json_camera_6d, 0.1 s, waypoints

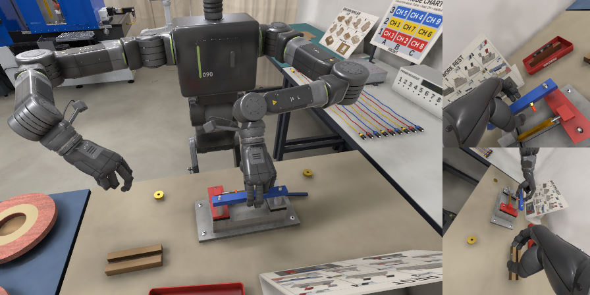R -267 91 614, 3 77 63, 98 9 -16, 32, tips 15 23 125, 23 70 125, 6 71 125, -10 40 66, -22 39 59. L 75 123 632, 3 78 62, -16 -61 78, 36, tips 15 -21 124, 24 -72 125, 6 -72 125, -10 -40 62, -21 -40 58. Base. Camera 638, -3 -77 -63
{"right": {"position": [-0.267, 0.091, 0.614], "rotation": [0.175, -0.629, 0.757, 0.984, 0.086, -0.156], "gripper": 0.032, "thumb": [0.015, 0.023, 0.125], "index": [0.023, 0.070, 0.125], "middle": [0.006, 0.071, 0.125], "ring": [-0.010, 0.040, 0.066], "little": [-0.022, 0.039, 0.059]}, "left": {"position": [0.075, 0.123, 0.632], "rotation": [-0.987, 0.119, -0.110, -0.160, -0.611, 0.775], "gripper": 0.036, "thumb": [0.015, -0.021, 0.124], "index": [0.024, -0.072, 0.125], "middle": [0.006, -0.072, 0.125], "ring": [-0.010, -0.040, 0.062], "little": [-0.021, -0.040, 0.058]}, "base": [0.000, 0.000, 0.000]}

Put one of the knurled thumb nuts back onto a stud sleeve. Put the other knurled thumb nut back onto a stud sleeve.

{"right": {"position": [-0.266, 0.092, 0.614], "rotation": [0.175, -0.629, 0.757, 0.984, 0.086, -0.156], "gripper": 0.032, "thumb": [0.015, 0.024, 0.124], "index": [0.023, 0.069, 0.125], "middle": [0.006, 0.071, 0.125], "ring": [-0.010, 0.040, 0.065], "little": [-0.021, 0.039, 0.060]}, "left": {"position": [0.076, 0.123, 0.632], "rotation": [-0.987, 0.119, -0.110, -0.160, -0.611, 0.776], "gripper": 0.035, "thumb": [0.014, -0.021, 0.124], "index": [0.024, -0.072, 0.125], "middle": [0.006, -0.072, 0.126], "ring": [-0.010, -0.040, 0.065], "little": [-0.021, -0.040, 0.059]}, "base": [-0.001, 0.000, 0.000]}
